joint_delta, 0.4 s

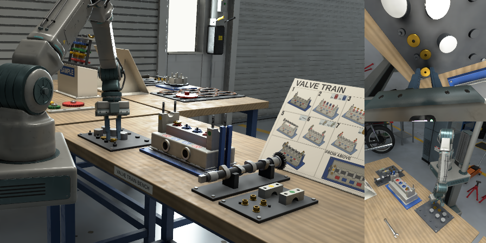R joints -48 43 10 102 -20 52 -19, 352 366 856, 0 -29 -96, 100 0 0, 24. Torso joints 528. Base. Camera 50 -1123 1244, 34 92 -21, 94 -34 4

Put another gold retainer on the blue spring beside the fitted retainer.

R540426519507515554440476 B500500500
